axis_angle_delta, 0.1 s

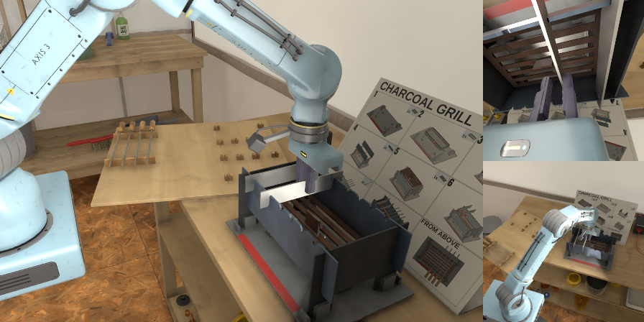R 576 -246 148, 0 0 -100, 0 100 0, 18. Base. Camera 209 -739 510, 39 79 -47, 90 -44 1

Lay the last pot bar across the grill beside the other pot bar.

position: -0.8 2.0 2.7; rotation: 0.08 0.10 -0.99 0.5; gripper: 2.2
base: 0.0 0.0 0.0
